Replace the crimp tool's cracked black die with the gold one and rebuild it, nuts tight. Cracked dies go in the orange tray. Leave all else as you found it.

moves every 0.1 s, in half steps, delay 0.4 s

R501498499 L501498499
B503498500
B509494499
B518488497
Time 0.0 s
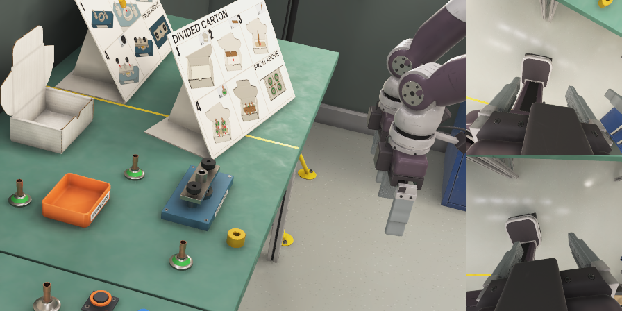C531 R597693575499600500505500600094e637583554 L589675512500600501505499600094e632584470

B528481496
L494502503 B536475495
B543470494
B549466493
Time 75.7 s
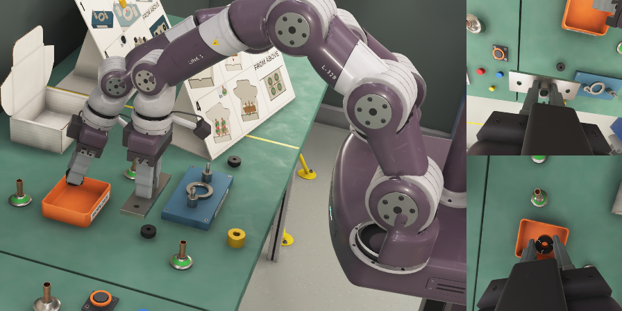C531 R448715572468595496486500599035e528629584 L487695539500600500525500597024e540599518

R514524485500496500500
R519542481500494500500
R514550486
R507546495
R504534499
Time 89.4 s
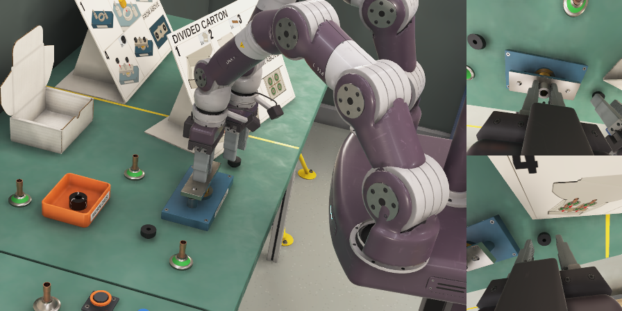C531 R528725626500600500540500591047e555604614 L511717588500600500525500597024e546615549

L504500499
L504506499
L502508499
L502506499
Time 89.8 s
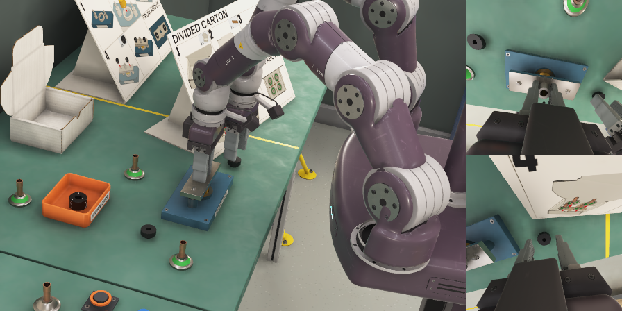C531 R528725626500600500540500591047e555604614 L511717588500600500525500597024e546615549

hold
hold
hold
R502522499 L502502499499500498515
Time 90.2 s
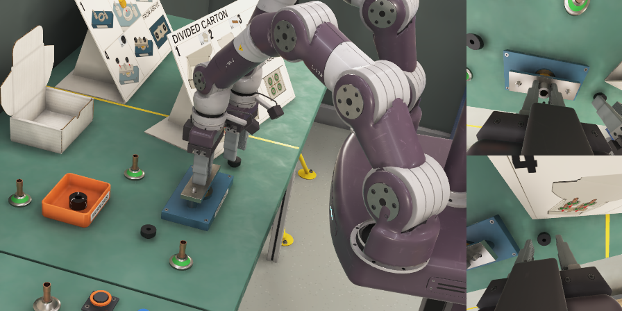C531 R528725626500600500540500591047e555604614 L511719588500600500525500597024e546616549

R501540497498500501500 L502496499
R499538498 L502468499500496500500
R502482499502500499500 L501500497500500500500
L501498497
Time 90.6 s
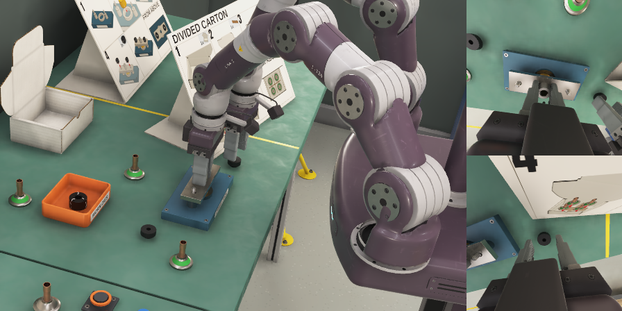C531 R529727626500600500540500591047e554605614 L511719588500600500525500597025e546617549

L501498497500500500493
hold
hold
R499514498 L501490497500500500507
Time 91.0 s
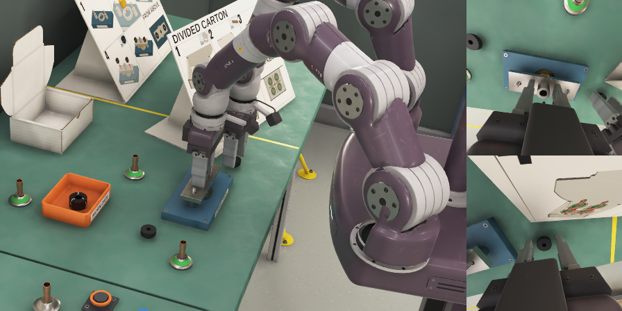C531 R528727626500600500540499592047e554606614 L511719588500600500525500597039e546616549

R501528497499500503500 L501478497
R501524497 L499454496500496500500
R502512499500500500460 L493436487500490500507
R501502497500500500460 L478448461500488500500
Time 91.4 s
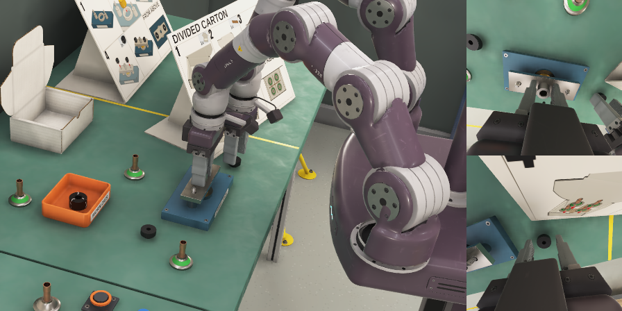C531 R528729626500600500540499592047e553607615 L511718588500600500525500597039e546616549

R501496497500494500462 L462476435500486500500
R501478497500468500500 L450494420500486500500
R501458497500438500500 L447502417500488500500
R502448499500422500500 L446504415498488501500
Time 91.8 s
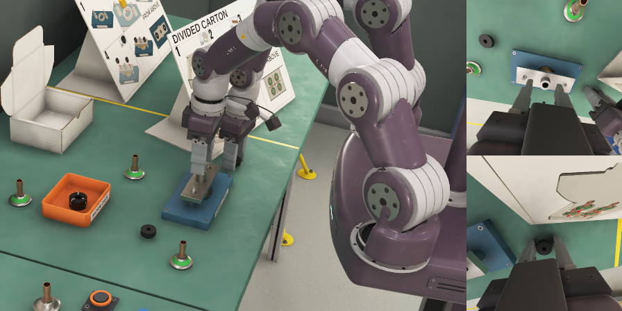C531 R528732626500600500540500592029e551610616 L509708585500600501520499598046e547610544

R502446499500420500500 L449508416498488501500
R501450496500420500500 L451522422498486501500
R497452492500420500500 L456544431498484501500
R494456489500420500500 L472568453498484501500
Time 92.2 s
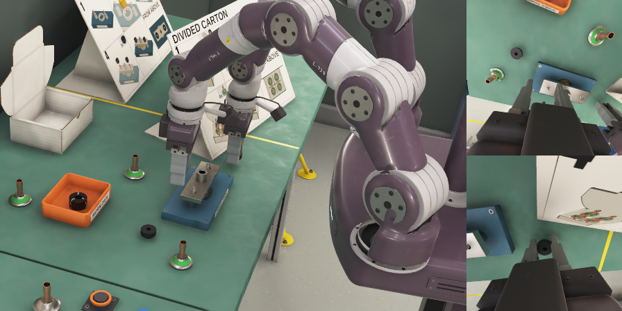C531 R528725626500600500503500600029e555605614 L497708568500600501511499599046e541608536

R493462486500420500500 L487580475501488502500
R491470480500420500500 L496556489501492502500
R489476476500420500500
R488480472500420500500 L502500499
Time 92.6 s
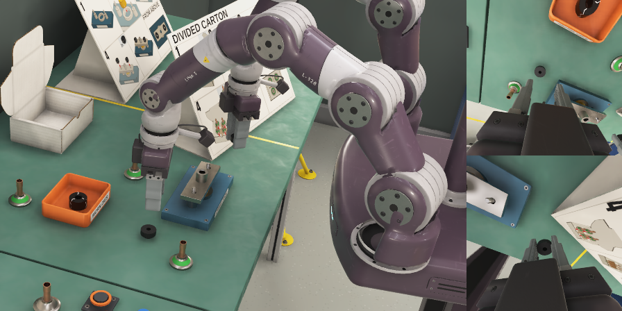C531 R528715624500600500447500585029e560598611 L488717555501600500500500600046e533614530

R484484467500420500500
R482490462500420500500
R479494459500420500500
R478496457498420501500
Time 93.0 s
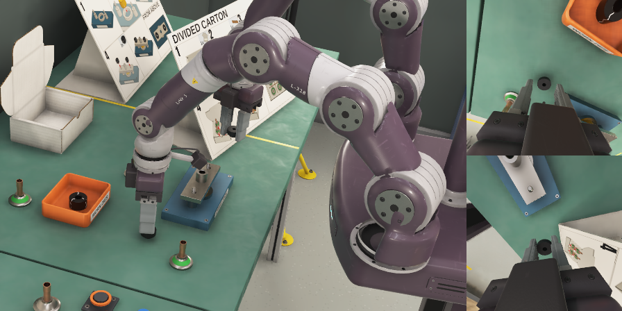C531 R525710620500600500409500541029e562595607 L487724554500600500496500600046e531618531

R477498455498420501500
R477498455498420501500
R478496457500420500500
R480500462500420500500
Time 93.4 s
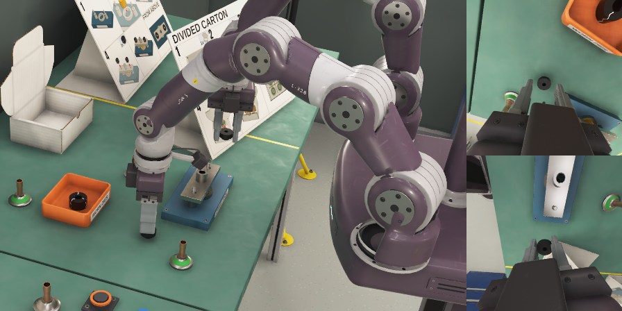C531 R520709611500600500402500482029e560595603 L487724554500600500496500600046e531618531

R485506469498420501500
R490520478498420501500
R492532484498426501500
R496526489500454500500
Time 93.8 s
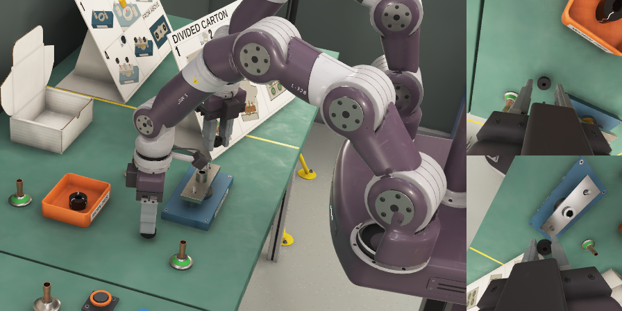C531 R516709602500600501429501430029e557596598 L487724554500600500496500600046e531618531

R501508496500482500500
R502498499
hold
hold
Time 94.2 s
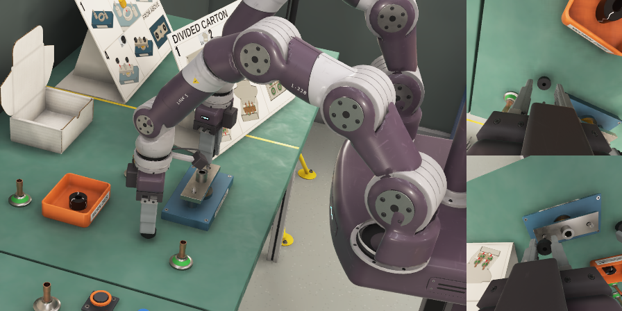C531 R513714599500600500470500405029e553600597 L487724554500600500496500600046e531618531

hold
R504500499
R508502497
R508508497
R506512498
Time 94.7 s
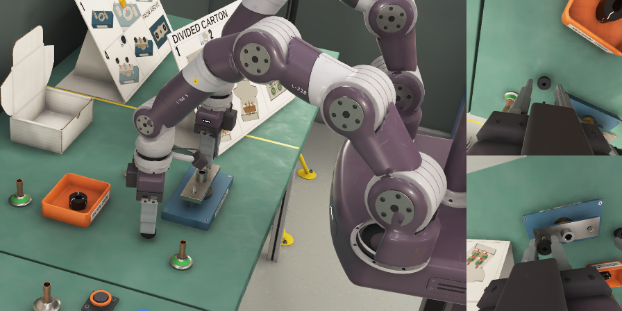C531 R514714599500600500472500404029e553600597 L487724554500600500496500600046e531618531

R504516499
R502516499
hold
R501500497
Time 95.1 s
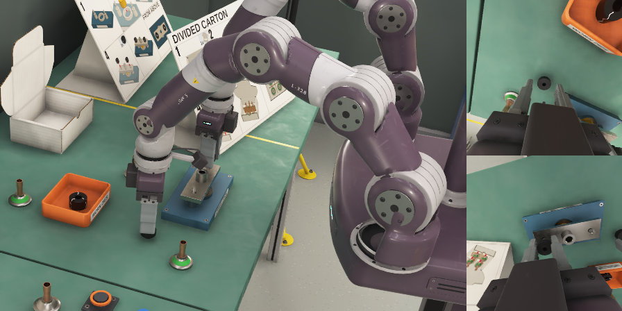C531 R514716599500600500472500404029e552601597 L487724554500600500496500600046e531618531

hold
hold
R501498497501544502500 L502522499
R501498497501588502500 L502542499
